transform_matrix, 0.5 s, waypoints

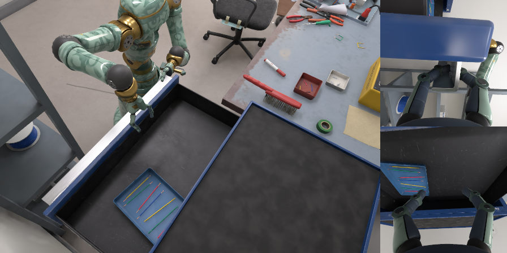R 410 -437 175, 38 1 -93, -1 100 1, 51, tips 0 -31 96, 0 31 97. L 316 -223 96, 27 -96 1, -1 0 100, 0, tips 0 15 94, 0 6 91. Camera 725 -750 848, -24 48 -84, 84 54 7
right matrix: -0.927 -0.007 0.376 0.410 -0.003 1.000 0.010 -0.437 -0.376 0.008 -0.927 0.175; gripper: 0.051; thumb: 0.000 -0.031 0.096; index: 0.000 0.031 0.097
left matrix: 0.962 -0.005 0.274 0.316 0.274 0.004 -0.962 -0.223 0.004 1.000 0.005 0.096; gripper: 0.000; thumb: 0.000 0.015 0.094; index: 0.000 0.006 0.091

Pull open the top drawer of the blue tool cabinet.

right matrix: -0.927 -0.006 0.376 0.410 -0.003 1.000 0.010 -0.438 -0.376 0.008 -0.926 0.175; gripper: 0.052; thumb: 0.000 -0.031 0.097; index: 0.000 0.031 0.096
left matrix: 0.983 0.003 0.186 0.265 0.186 0.006 -0.983 -0.221 -0.004 1.000 0.005 0.095; thumb: 0.000 -0.018 0.068; index: 0.000 0.033 0.057
